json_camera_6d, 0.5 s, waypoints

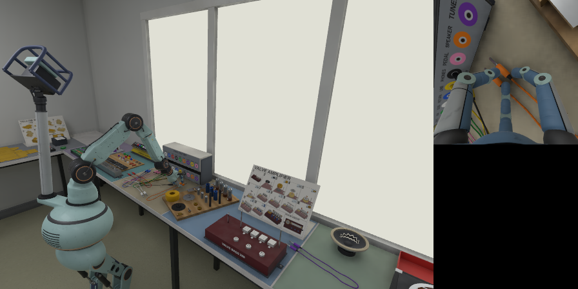R -270 290 1759, 39 63 68, -54 75 -38, 24, tips 0 -20 146, 17 10 147, -17 10 147. Base. Camera 857, 2 -95 -31
{"arm": {"position": [-0.270, 0.290, 1.759], "rotation": [0.745, 0.219, -0.630, -0.543, 0.748, -0.381], "gripper": 0.024, "thumb": [0.000, -0.020, 0.146], "index": [0.017, 0.010, 0.147], "middle": [-0.017, 0.010, 0.147]}, "base": [0.000, 0.000, 0.000]}

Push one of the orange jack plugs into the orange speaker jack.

{"arm": {"position": [-0.269, 0.306, 1.765], "rotation": [0.745, 0.219, -0.630, -0.542, 0.750, -0.379], "gripper": 0.024, "thumb": [0.000, -0.020, 0.146], "index": [0.018, 0.011, 0.147], "middle": [-0.017, 0.010, 0.147]}, "base": [0.000, 0.000, 0.000]}
